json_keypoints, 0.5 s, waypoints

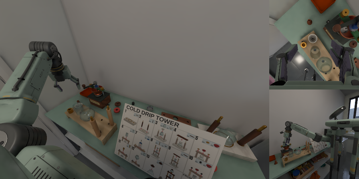R 478 618 1027, 17 20 -96, 77 -63 1, 89. Base. Camera 235 39 1347, 73 36 -57, 44 -90 0
{"arm": {"points": [457.2, 594.0, 1142.6, 436.0, 652.8, 1026.7, 519.9, 583.9, 1027.3]}, "base": [0.0, 0.0, 0.000]}

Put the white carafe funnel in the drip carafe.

{"arm": {"points": [464.0, 615.3, 1009.6, 443.6, 674.2, 893.7, 525.4, 603.0, 893.8]}, "base": [-0.2, -0.1, 0.000]}
